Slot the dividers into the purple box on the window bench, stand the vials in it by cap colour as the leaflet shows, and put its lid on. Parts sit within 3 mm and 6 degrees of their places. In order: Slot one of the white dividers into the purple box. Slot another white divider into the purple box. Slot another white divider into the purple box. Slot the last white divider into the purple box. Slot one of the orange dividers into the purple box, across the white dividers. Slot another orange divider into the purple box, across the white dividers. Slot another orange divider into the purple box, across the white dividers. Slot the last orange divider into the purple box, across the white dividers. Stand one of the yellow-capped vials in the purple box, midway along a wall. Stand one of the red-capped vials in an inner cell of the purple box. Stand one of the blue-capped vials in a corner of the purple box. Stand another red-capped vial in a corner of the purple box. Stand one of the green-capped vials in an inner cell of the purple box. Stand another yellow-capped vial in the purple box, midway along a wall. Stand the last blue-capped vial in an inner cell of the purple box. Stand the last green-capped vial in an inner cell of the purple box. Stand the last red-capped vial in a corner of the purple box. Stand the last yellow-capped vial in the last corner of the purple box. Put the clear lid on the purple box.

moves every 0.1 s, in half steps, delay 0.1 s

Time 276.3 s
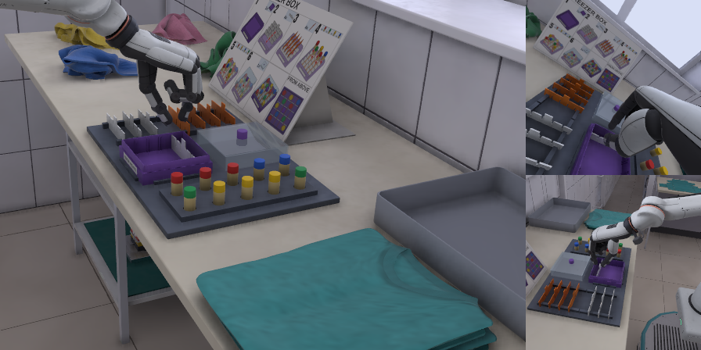C526 R462625569511599505592487537001t521550676i523583678m509562605r486557593l469555584e352555477

R449500588499496504500
R447500586
R449502582501496503500
R458512568
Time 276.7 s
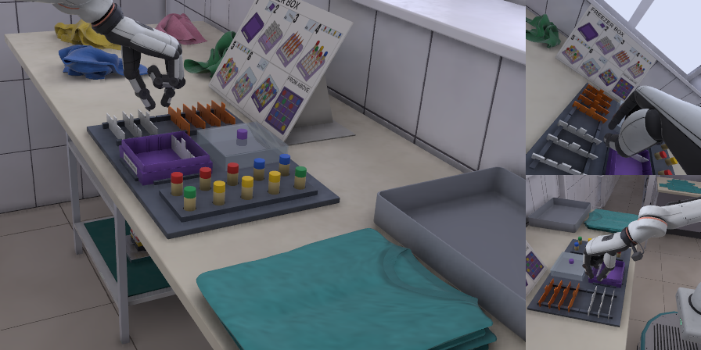C526 R450625591510599504591489539001t521550676i523583678m509562605r486557593l469555584e358556484

R471526547499498502500
R483528524
hold
hold
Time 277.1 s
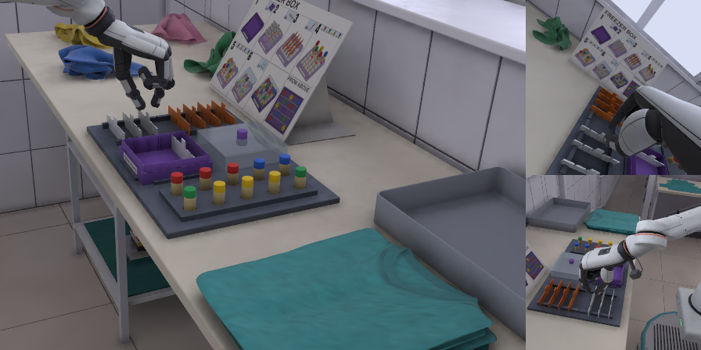C526 R445630598509600503591490540001t521550676i523583678m509562605r486557593l469555584e360556489

hold
R501500498
R501504498501500503500
R501514498
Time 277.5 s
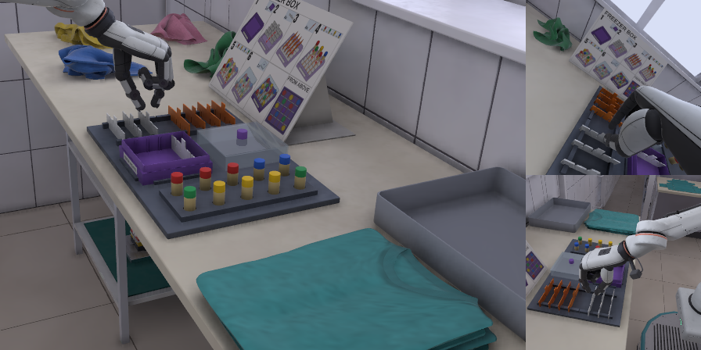C526 R445630598508600504591491540001t521550676i523583678m509562605r486557593l469555584e360556489

R501520498
R499522497
R499518496t500504500i500496500
R499510497
